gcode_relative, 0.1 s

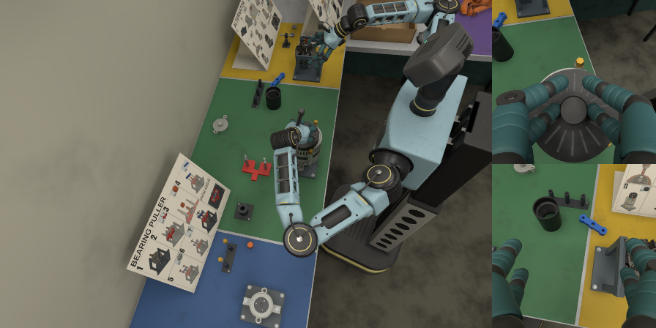R 492 -299 235, 60 28 -75, 42 -91 1, 108, tips 19 -62 131, 19 62 131, -19 62 131, -19 -62 131. L 373 59 226, -2 -73 -68, -100 -1 4, 13, tips 18 16 130, 19 -13 130, -19 -23 132, -19 23 132. Base. Camera 146 680 1198, 32 -36 -88, -87 -48 -12

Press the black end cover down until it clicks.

T2 G91 G1 X0.0 Y0.0 Z0.0 A0.0 B0.0 C0.0 S20.1
T2 M100 (middle) 0.0 1.3 0.0
T2 M100 (ring) 0.0 -1.0 0.0
